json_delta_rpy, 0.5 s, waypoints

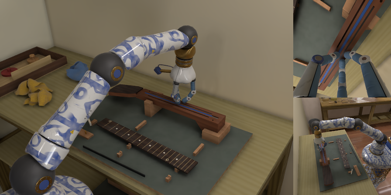R 656 -72 104, -1 8 -100, 100 0 -1, 13, tips 0 -15 146, 13 7 147, -12 7 147. Base. Camera -242 -632 777, 66 53 -53, 60 -80 -5

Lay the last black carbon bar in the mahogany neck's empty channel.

{"arm": {"position": {"x": -184.9, "y": 33.5, "z": -7.0}, "rotation": {"roll": -2.8, "pitch": -0.1, "yaw": 1.3}, "grip": 0.10, "thumb": {"thumb_x": 0.0, "thumb_y": 0.1, "thumb_z": 0.1}, "index": {"index_x": 0.9, "index_y": 0.1, "index_z": 0.0}, "middle": {"middle_x": -0.9, "middle_y": 0.1, "middle_z": -0.1}}, "base": {"forward": -0.2, "left": -0.1, "turn_left": 0.0}}
